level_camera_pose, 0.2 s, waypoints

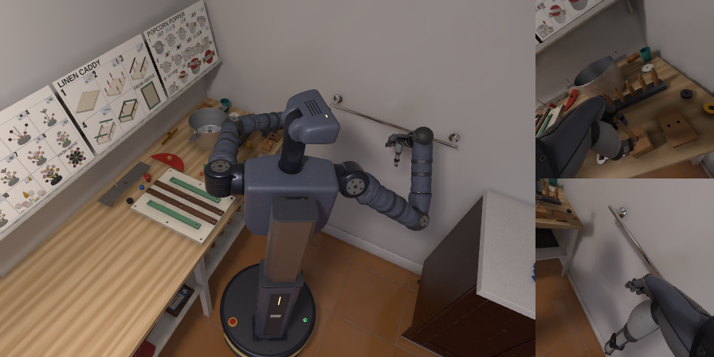R 608 972 1031, 0 100 0, -5 0 100, 96, tips 15 -12 123, 21 106 124, 4 106 125, -13 107 122, -28 104 102. L 78 1144 1316, 1 98 19, 93 7 -36, 14, tips 15 -27 124, 15 -66 126, 6 -44 74, -10 -40 66, -22 -39 59. Base. Camera 2090, 5 75 66, 100 -7 0
R652743508500600500495500600096t500500500i500500500m500500500r500500500l500500500 L519786579501598519593507464014t500500500i500500500m500500500r500500500l500500500 B500500500

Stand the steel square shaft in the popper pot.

L519789579501598520593507464008t500496500i500504500
